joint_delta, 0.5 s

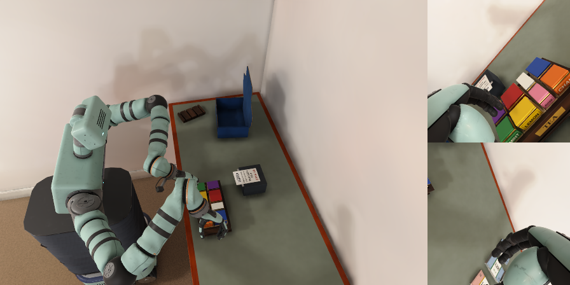R joints 100 89 -52 103 121 -131 72, 535 -402 1052, -20 -43 -88, 98 -6 -19, 40, tips 13 13 104, 20 65 105, 5 66 105. L joints 128 21 -83 97 107 -109 140, 479 -126 930, 3 2 -100, -100 -2 -3, 57, tips 12 -5 105, 20 -74 105, 6 -74 105. Torso joints 126. Base. Camera 478 -786 1956, 12 65 -75, 98 -18 0

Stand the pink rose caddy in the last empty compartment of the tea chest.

done
